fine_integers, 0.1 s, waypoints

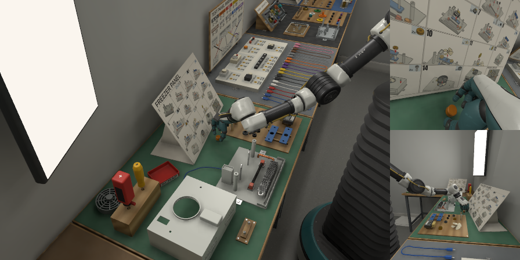R 552 -499 24, 14 -1 -99, -7 -100 0, 21, tips 15 21 124, 15 72 125, 6 43 74, -10 40 66, -21 39 60. Base. Camera 1183 322 927, -41 -65 -64, -83 55 -3
55249,-49879,2419,31288,-1121,2192,2097,1539,2148,12417,1510,7161,12532,639,4330,7450,-991,4046,6610,-2134,3907,5960,0,0,0

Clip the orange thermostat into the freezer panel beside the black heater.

55200,-49816,1904,31188,-1053,2214,2075,1553,2136,12419,1504,7180,12477,627,4333,7473,-996,4063,6564,-2138,3944,5925,63,-15,-3
